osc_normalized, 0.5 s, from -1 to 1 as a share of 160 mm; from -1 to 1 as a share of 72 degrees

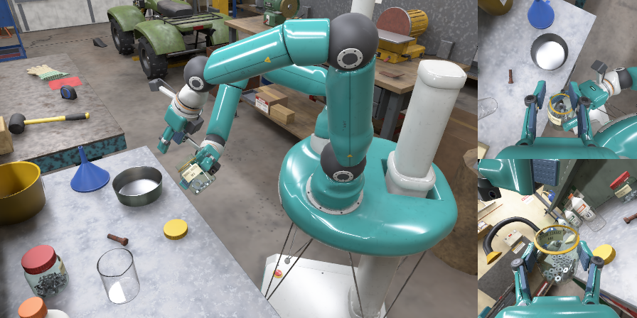R 425 268 123, -6 98 20, 68 19 -71, 70. L 488 252 205, 46 -18 -87, -37 -93 0, 42. Camera 159 933 657, 18 -81 -56, -98 -22 0

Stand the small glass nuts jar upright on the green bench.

[-0.159, -0.043, -0.175, -0.173, -0.410, -0.017, -0.25, -0.171, 0.580, -0.209, 0.095, 0.213, -0.032, -0.52]
